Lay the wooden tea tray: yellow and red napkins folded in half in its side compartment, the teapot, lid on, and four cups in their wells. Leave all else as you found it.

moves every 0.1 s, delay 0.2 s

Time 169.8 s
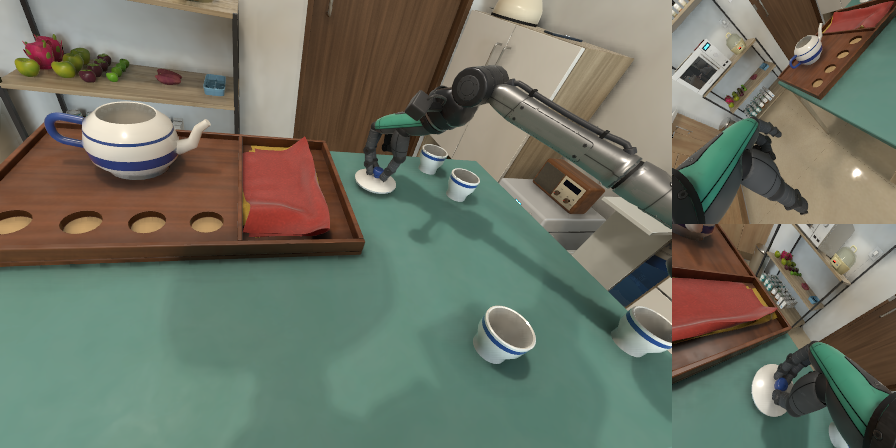C540 R530573379500600500435500576012t515532624i525559626m505560625r490541558l479540553e599533296 L370543257500600500494500400069t515511623i515397624m506456575r490460566l479461559e384548172 E471520

R499461500
R495452499l500501499e491487507
R483451496e486485510
R469459493e480486514
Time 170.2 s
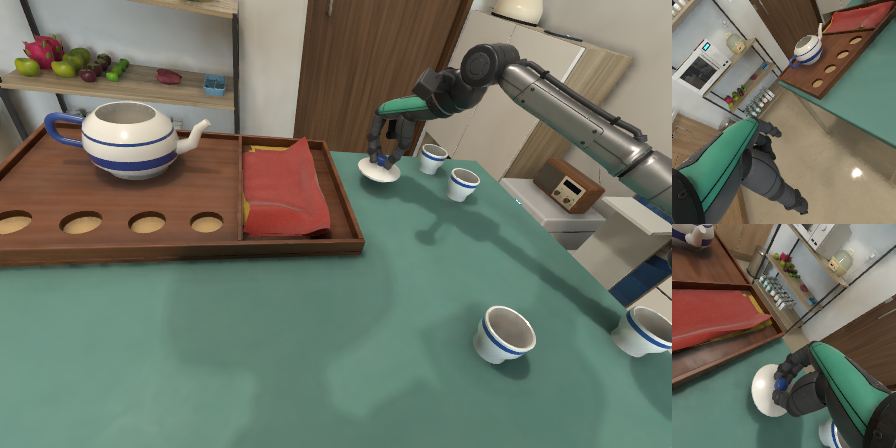C540 R530564379500600500434500576012t515532624i525559626m505560625r490542556l478541552e598532297 L370543257500600500494500400069t515511623i515397624m506456575r490460566l479461559e384548172 E471520

R456473492499501500500e475489516
R448485491
R444490490
R444492489
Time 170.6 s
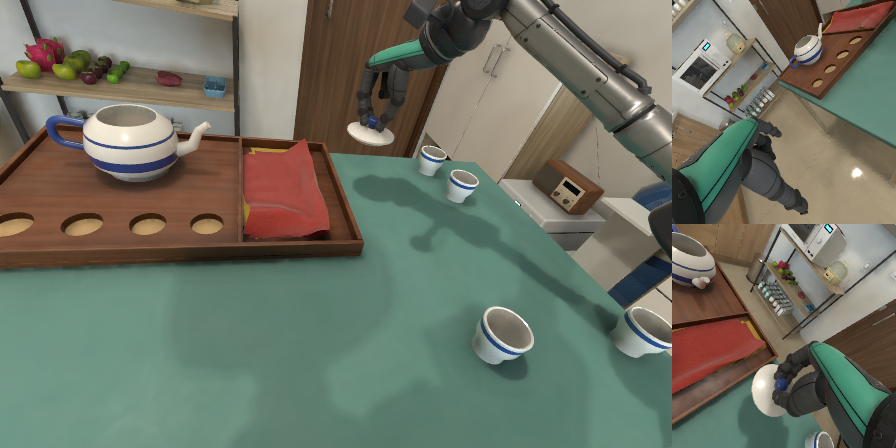C540 R518548377500600500435500576012t515532624i525559626m505560625r490542556l478542551e590527303 L370543257500600500494500400069t515511623i515397624m506456575r490460566l479461559e384549172 E471520

R444492489501501500500
R444493489e464489512
R444493489
R445492489500501500500
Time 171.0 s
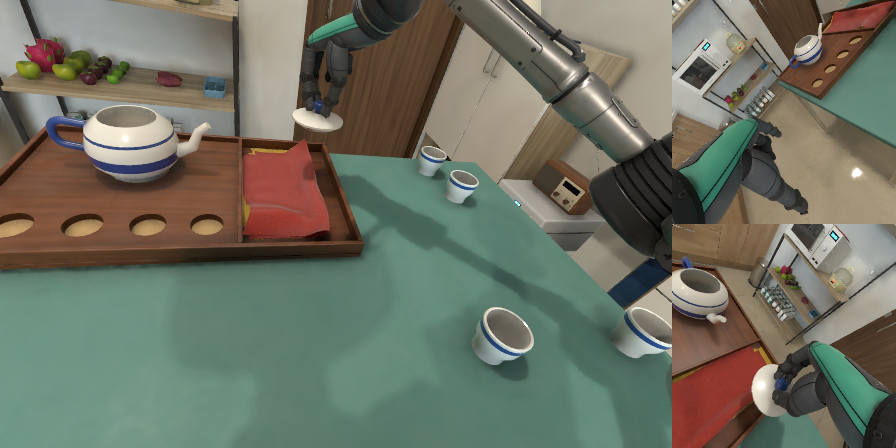C540 R495544372500600500436501577012t515532624i525559626m505560625r490542556l478542551e576524309 L370543257500600500494500400069t515511623i515397624m506456575r490460566l479461559e384549172 E471520

R445491489
R444492489
R444493489e451489499
R444493489e452488494
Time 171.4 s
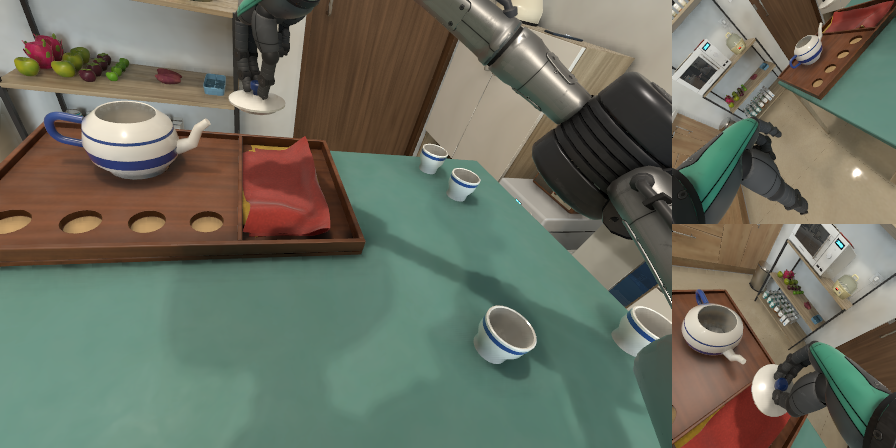C540 R472540367501600499437501577012t515532624i525559626m505560625r490542556l478542551e559519312 L370542257500600500494500400069t515511623i515397624m506456575r490460566l479461559e384548172 E471520

R445492489501501501500
R446495489
R450501489
R458509489500501500500
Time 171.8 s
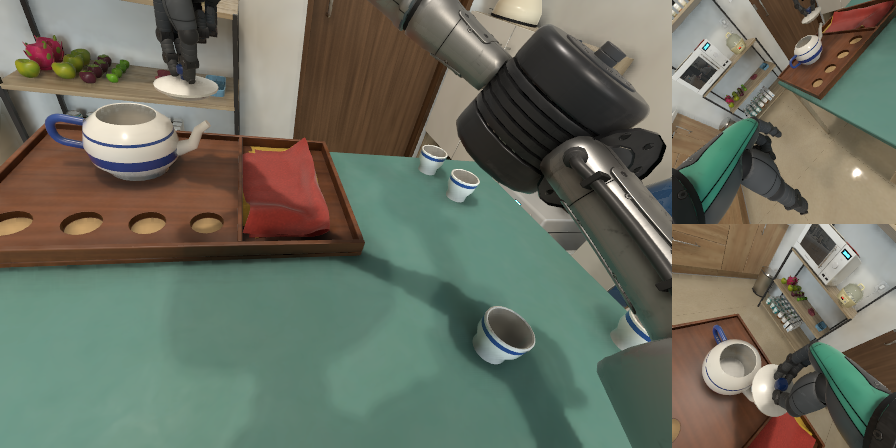C540 R448538363501600499437501578012t515532624i525559626m505560625r490542556l478542551e537515310 L370543257500600500494500400069t515511623i515397624m506456575r490460566l479461559e384548172 E471520

R476516491
R493518494
R502512498501500501500
hold
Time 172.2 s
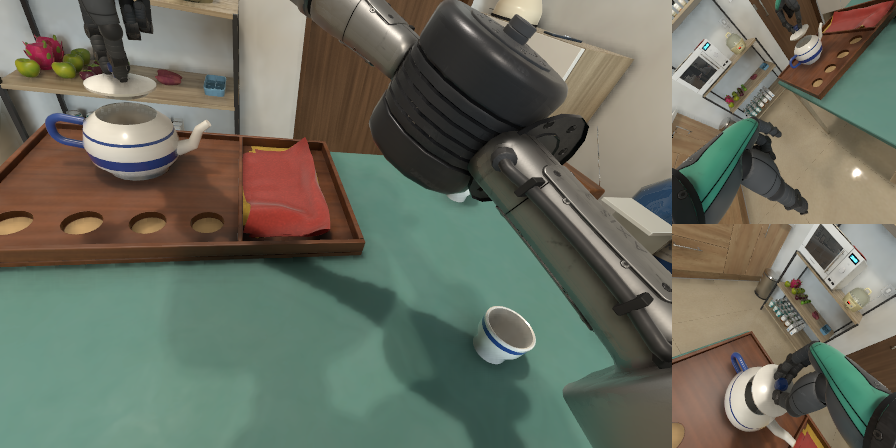C540 R431541358501600499438501578012t515532624i525559626m505560625r490542556l478542551e521515305 L370543257500600500494500400069t515511623i515397624m506456575r490460566l479461559e384548172 E471520

Ri497489495r499501500
hold
hold
R501504500
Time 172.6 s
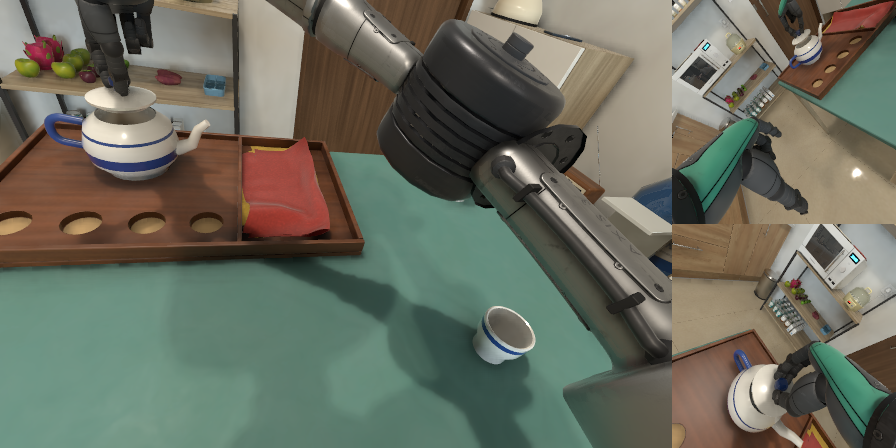C540 R431544358500600500438500578012t515532624i524558626m505560625r490542556l478542551e523517306 L370543257500600500494500400069t515511623i515397624m506456575r490460566l479461559e384548172 E471520

R501509499
R501511499
R501509500e503501502
R500507500
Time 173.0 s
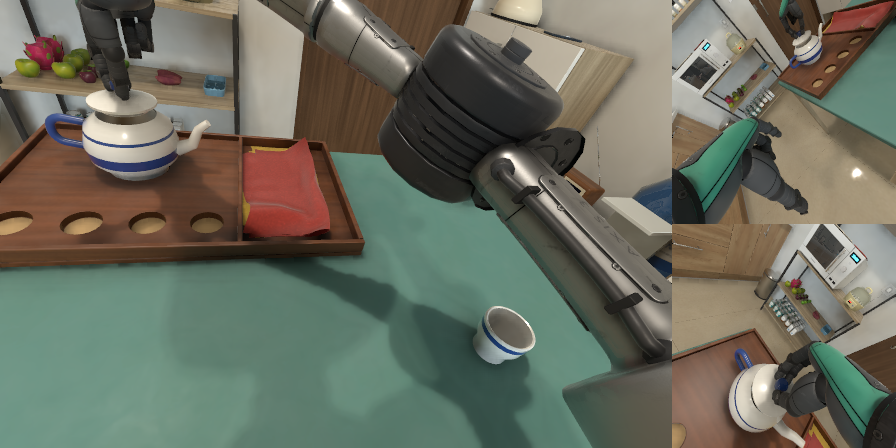C540 R431546357500600500438500578012t515532624i524559625m505559625r490543556l478542551e523518307 L370543257500600500494500400069t515511623i515397624m506456575r490460566l479461559e384548172 E471520

R500506500
hold
hold
hold
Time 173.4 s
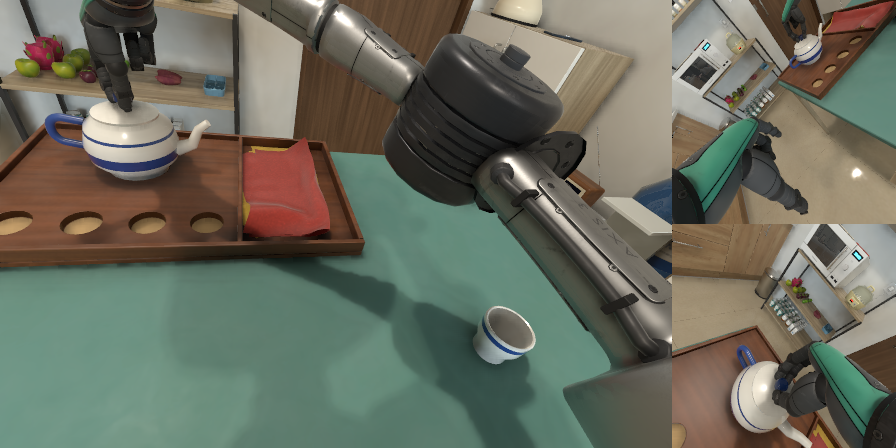C540 R431550357500600500438500578012t515532624i524558625m505559625r490543556l478542551e524519307 L370543257500600500494500400069t515511623i515397624m506456575r490460566l478461559e384548172 E471520

hold
Rt502516495i498490497
R501501500t501508498i499495499m500497499
R501500500t500499500i500501500m500501500
hold
R500498499t500498500i500502500m500502500
R500488499t500498500i500502500m500502500
R502477498500499500500t500497500i500503500m500503500
R515469493500496500500t500492500i500510500m500509500r500500503l500499501
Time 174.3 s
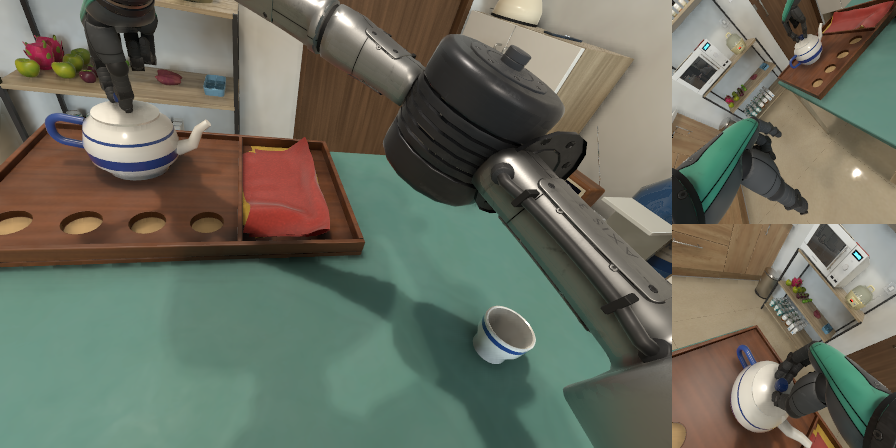C540 R432549357500600500438500578017t515529625i524561626m505562625r490543556l478542551e525519307 L370543257500600500494500400069t515511623i515397624m506456575r490460566l479461559e384548172 E471520

R530470486500493500500t500488500i500515500m500514500r500499504l501498505
R545483480500490500500t500484500i500518500m501517500r501496505l500499504e555497514
R554498475500488500500t500483500i500518500m501518500r500498505l501498504e567506513
R558507473499487500500t500486500i500515500m501515500r500501504l501499504e570512508
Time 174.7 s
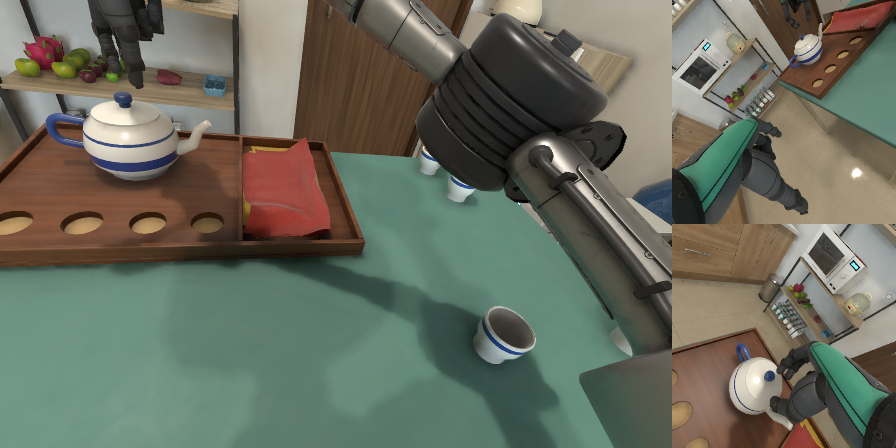C540 R440538354500600500433500574038t515520625i524573626m505573625r490542559l478540554e531515309 L370543257500600500494500400069t515511623i515397624m506456575r490460566l479461559e384548172 E471520

R558509472499486500500r500501503l501499504e568513501
R558510472499486499500r500500502l500500502
R558510472499486499500l500500501
R559509472499486499500r500499501l500500501
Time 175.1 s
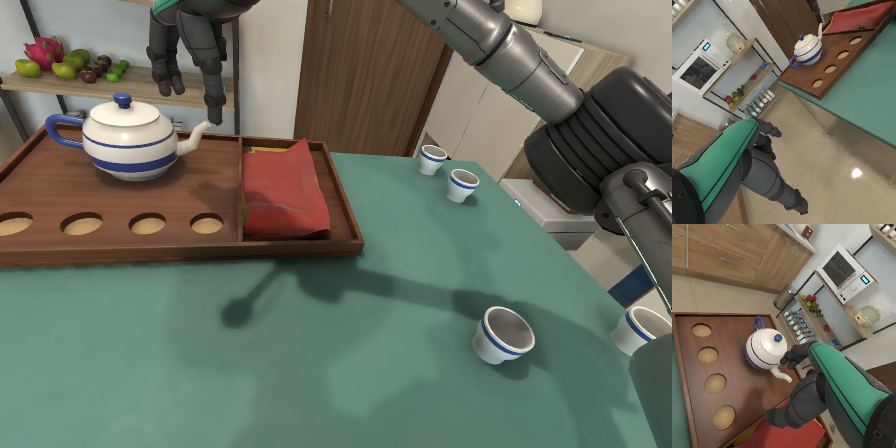C540 R463540343499600501420499560071t515504625i524590626m506590625r490541564l479539559e559519312 L370543257500600500494500400069t515511623i515397624m506456575r490460566l479461559e384549172 E471520

R559509471499486499500
R559509471499486499500r500500501
R558509472499487499500
R558509472499487499500
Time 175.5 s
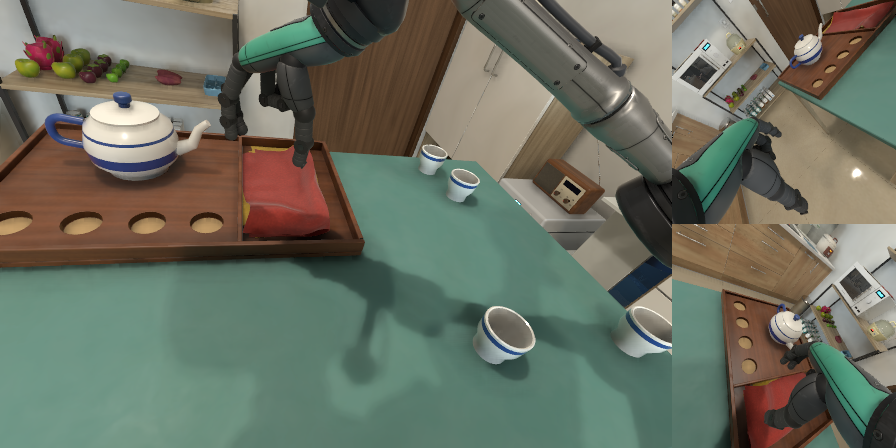C540 R487544331500600501410499543073t515503625i524591626m507591625r490540566l478539560e584525306 L370543257500600500494500400069t515511623i515397624m506456575r490460566l478461559e384548172 E471520

R558509472499487499500
R558509472499487499500
R559509472498487499500
R559509471498487499500e534504440
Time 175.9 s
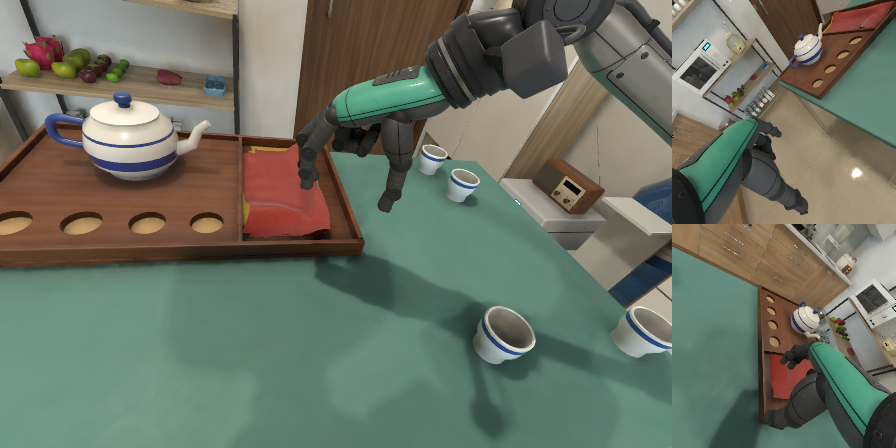C540 R511548320500600501403500526073t515503625i524591626m507591625r490540566l478539560e606529289 L370543257500600500494500400069t515511623i515397624m506456575r490460566l478461559e384548172 E471520

R558508472499487499500
R558508472499487500500
R558510473499487499500
R554512474499488499500e507511448
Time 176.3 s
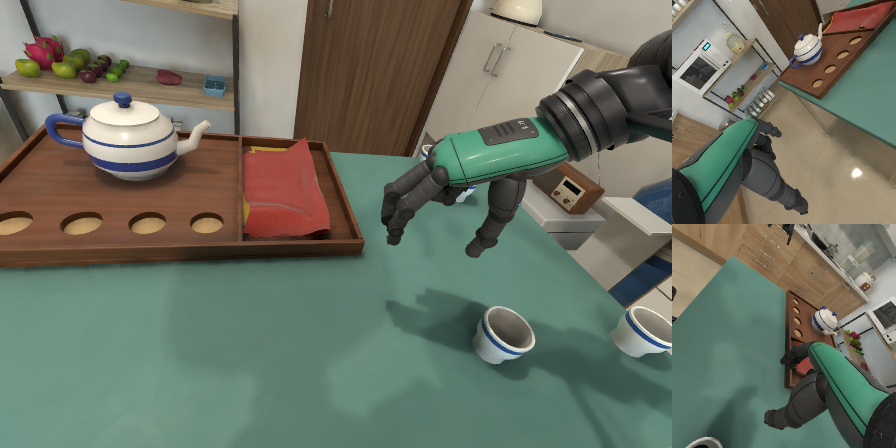C540 R536551309500600501400500508073t515503625i524591626m507591625r490540566l478539560e621531264 L370543257500600500494500400069t515511623i515397624m506456575r490460566l479461559e384548172 E471520

R548514477499489499500
R532518485499493499500
R515520493499497499500
R504514498
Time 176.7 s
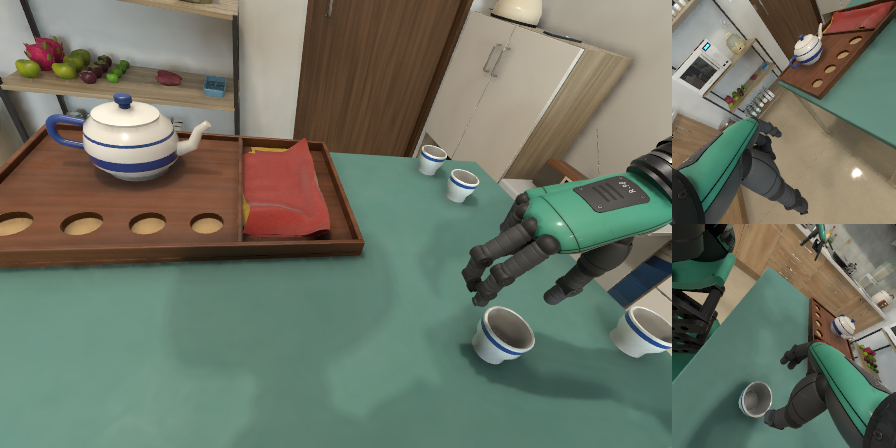C540 R557556299500600501400500492073t515503625i524591626m507591625r490540566l478539560e625535242 L370543257500600500494500400069t515511623i515397624m506456575r490460566l478461559e384549172 E471520

R501505499
hold
hold
hold
R501506500
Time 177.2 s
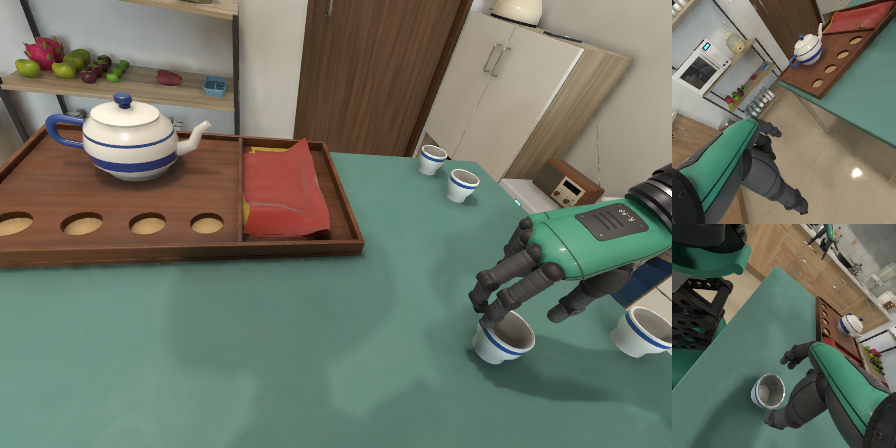C540 R559561298500600500400500490073t515503625i524591626m507591625r490540566l478539560e625536236 L370543257500600500494500400069t515511623i515397624m506456575r490460566l479461559e384549172 E471520

R502512500
R502516500
R501518501
R500517500
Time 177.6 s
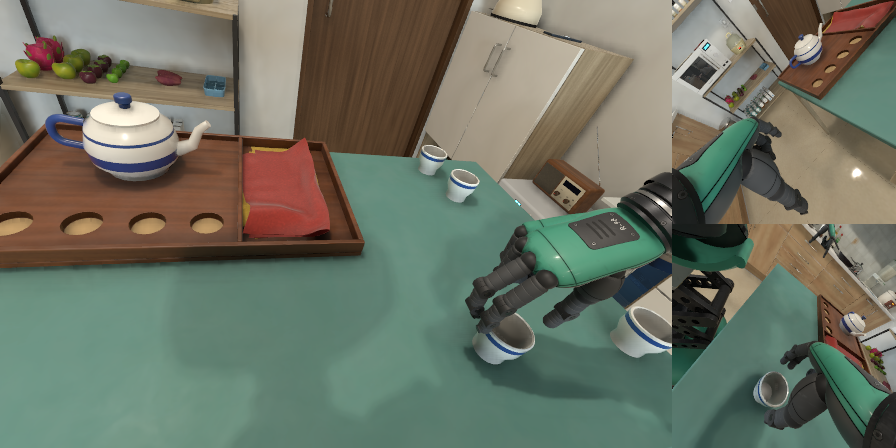C540 R559564298501600500400501490073t515503625i524591626m507591625r490540566l478539560e625536235 L370543257500600500494500400069t515511623i515397624m506456575r490460566l479461559e384549172 E471520

R500513500
R500506500
hold
hold
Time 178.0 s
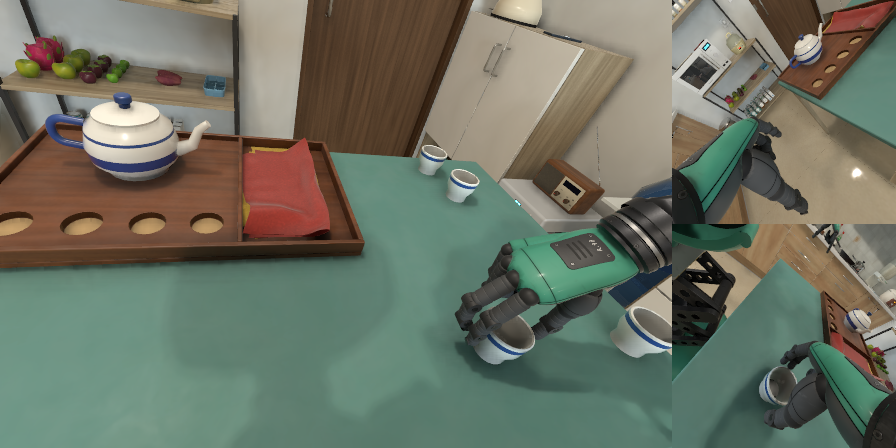C540 R559571298500600499400500490073t515503625i524591626m507591625r490540566l478539560e624535234 L370543257500600500494500400069t515511623i515397624m506456575r490460566l479461559e384549172 E471520

hold
Rt500504500i500497500m500495500
hold
Ri500497500m500495500
Rt500503500i500497500m500495500
Rt500503500i500497500m500495500
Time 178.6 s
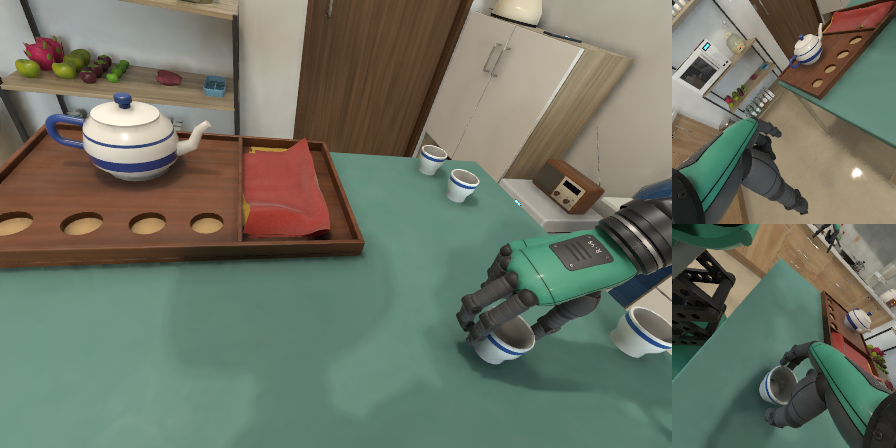C540 R559571298500600500400500490066t515506625i524588626m506586625r490540566l478539560e624535234 L370543257500600500494500400069t515511623i515397624m506456575r490460566l479461559e384549172 E471520

Rt500503500i500497500m500495500
Rt500503500i500496500m500495500
Rt500504500m500495500
Ri500496500m500495500
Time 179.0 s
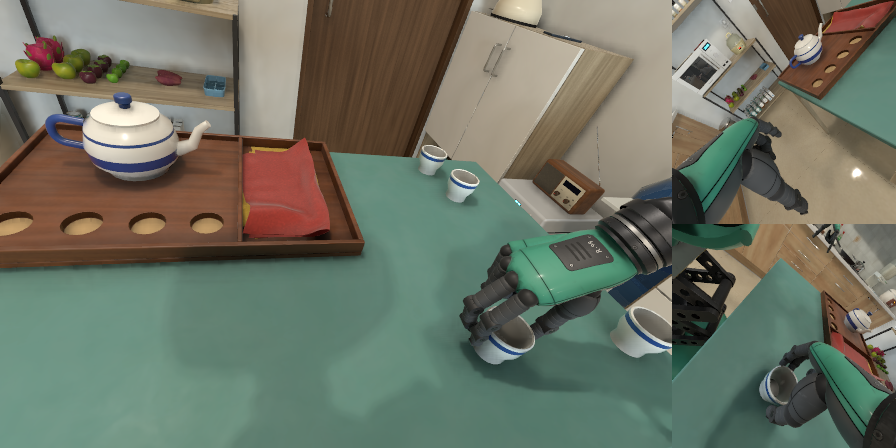C540 R559571298500600500400500490058t515509625i524585626m506581625r490540566l478539560e624535234 L370543257500600500494500400069t515511623i515397624m506456575r490460566l479461559e384549172 E471520

Rt500504500i500496500m500495500
Rt500504500i500495500m500499500
Rt500499500i500495500m500501500
Ri500494500
